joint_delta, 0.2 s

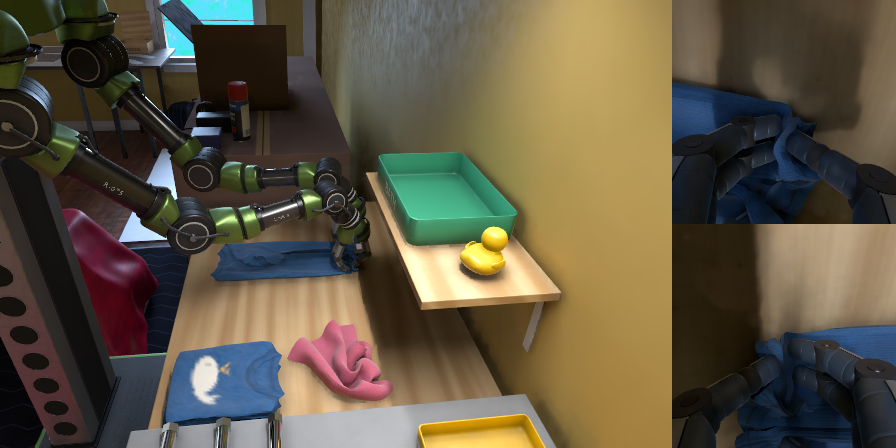R joints -18 36 60 -6 -58 -165, 713 -16 17, -3 5 -100, -99 -10 2, 5, tips 0 -10 142, 12 11 144, -12 13 144. L joints -12 35 62 -7 -61 -165, 721 91 17, -5 -5 -100, 100 2 -5, 3, tips 0 10 141, 12 -10 143, -12 -11 143. Torso joints 560. Base. Camera 528 -1041 776, 12 85 -51, 99 -12 2

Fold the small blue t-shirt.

R500494507500497500499t500500501i500500501m500499500 L500495507501497500499t500500501i500501501m500500501 B500500500
